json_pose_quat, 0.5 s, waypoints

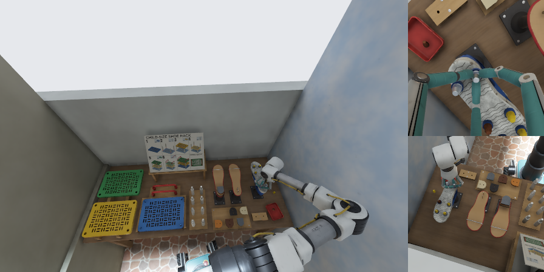R 381 -557 948, 0 0 -100, 98 21 0, 10, tips 0 -11 198, 10 6 199, -9 6 199. Base. Camera 49 -35 2033, 63 -18 -75, -28 -96 -1
{"arm": {"position": [0.381, -0.557, 0.948], "rotation": [0.000, -0.629, -0.777, 0.001], "gripper": 0.010, "thumb": [0.000, -0.011, 0.198], "index": [0.010, 0.006, 0.199], "middle": [-0.009, 0.006, 0.199]}, "base": [0.000, 0.000, 0.000]}

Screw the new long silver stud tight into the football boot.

{"arm": {"position": [0.381, -0.557, 0.949], "rotation": [-0.001, -0.949, -0.316, -0.002], "gripper": 0.000, "thumb": [0.000, -0.002, 0.195], "index": [-0.002, 0.000, 0.194], "middle": [0.003, -0.003, 0.194]}}
